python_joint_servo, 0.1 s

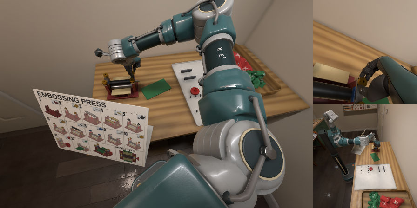R joints 105 43 -121 100 60 -78 110, 598 -229 919, 0 0 -100, 69 -72 0, 16, tips 14 32 124, 24 63 125, 6 63 124, -10 43 56, -22 42 51. Torso joints 672. Base. Head -36 58. Camera 110 -44 1379, 43 -31 -85, -59 -80 0
arm.servo_j([1.836, 0.756, -2.107, 1.745, 1.052, -1.358, 1.915])
arm.gripper.move(0.016)
arm.move_thumb(0.014, 0.032, 0.124)
arm.move_index(0.024, 0.063, 0.125)
arm.move_middle(0.006, 0.063, 0.124)
arm.move_ring(-0.010, 0.043, 0.056)
arm.move_little(-0.022, 0.042, 0.051)
torso.move(0.672)
base.move(0.000, 0.000, 0.000)
head.move(-0.635, 1.008)

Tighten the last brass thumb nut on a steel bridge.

arm.servo_j([1.828, 0.708, -2.105, 1.697, 1.108, -1.432, 2.026])
arm.gripper.move(0.001)
arm.move_thumb(0.018, 0.053, 0.116)
arm.move_index(0.021, 0.051, 0.121)
arm.move_middle(0.006, 0.054, 0.121)
arm.move_ring(-0.010, 0.042, 0.056)
arm.move_little(-0.021, 0.041, 0.051)
